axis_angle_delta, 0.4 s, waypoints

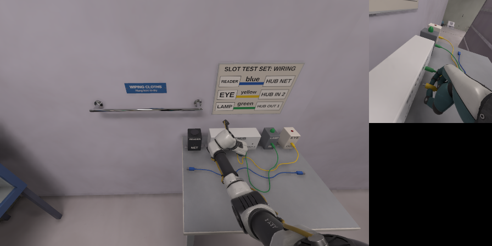R 510 -524 43, 36 -14 -92, -39 -92 -1, 2, tips 18 34 106, 19 57 108, 6 46 63, -10 44 55, -22 42 50. Base. Camera 76 -36 706, 73 -29 -62, -37 -93 0

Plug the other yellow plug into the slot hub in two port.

position: 1.1 -0.4 0.0; rotation: -0.30 0.95 0.00 0.7; gripper: 0.0; thumb: 0.1 0.9 -0.4; index: 0.2 -0.8 -0.4; middle: 0.0 0.0 0.0; ring: 0.0 0.0 0.0; little: 0.0 0.0 0.0
base: 0.0 0.0 0.0
